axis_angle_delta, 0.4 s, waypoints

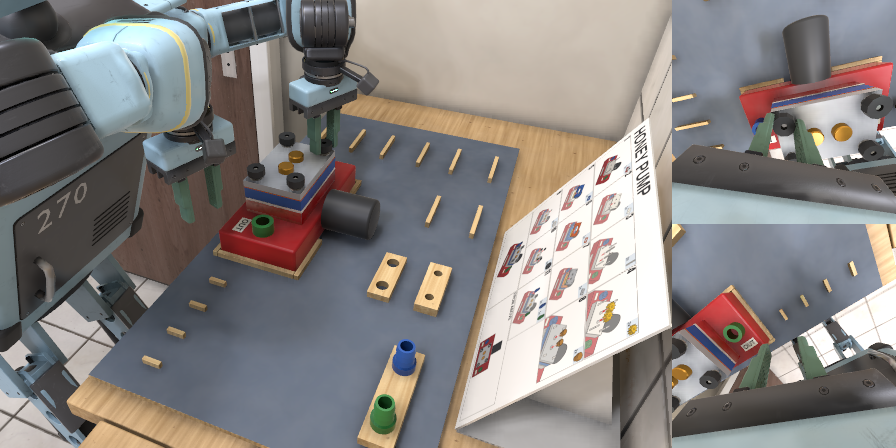R 266 44 155, 0 0 -100, -35 -94 0, 38. L 349 299 142, 0 0 -100, -43 -90 0, 28. Base. Camera 678 -473 626, -29 73 -62, 93 38 1

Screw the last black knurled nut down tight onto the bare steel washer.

right position: 0.0 0.0 0.0
left position: 0.0 0.0 0.0; rotation: 0.00 0.00 -1.00 16.0; gripper: 2.1
base: 0.0 0.0 0.0
